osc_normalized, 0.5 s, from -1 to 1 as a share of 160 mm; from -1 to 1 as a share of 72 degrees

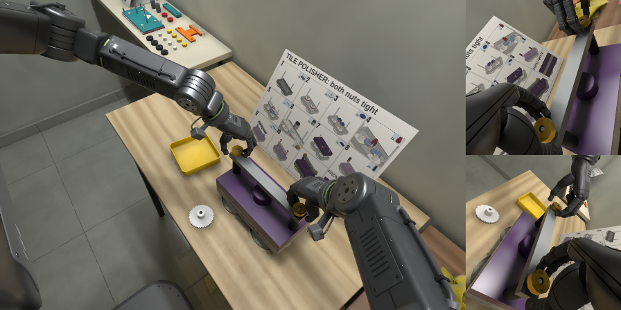R 507 -103 170, 2 -4 -100, 16 99 -3, 34, tips 12 17 104, 20 64 106, 6 63 105, -8 35 49, -19 34 44. L 492 112 169, -6 2 -100, -82 57 6, 36, tips 12 -15 105, 20 -63 106, 6 -64 106, -9 -35 51, -19 -34 46. Base. Camera 213 -239 724, 38 49 -79, 80 -60 0

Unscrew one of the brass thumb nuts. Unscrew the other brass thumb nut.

[-0.002, 0.007, 0.001, 0.015, -0.006, -0.717, 0.10, 0.006, -0.005, 0.000, -0.005, -0.009, 0.000, 0.000, -0.011, 0.005, 0.000, 0.005, 0.026, 0.000, -0.008, 0.015, 0.010, 0.002, 0.001, -0.028, -0.004, -0.717, 0.10, 0.000, -0.006, 0.000, 0.000, 0.000, 0.000, 0.000, 0.007, -0.007, 0.000, -0.001, 0.013, 0.003, 0.010, 0.025, 0.000, 0.000, 0.000]
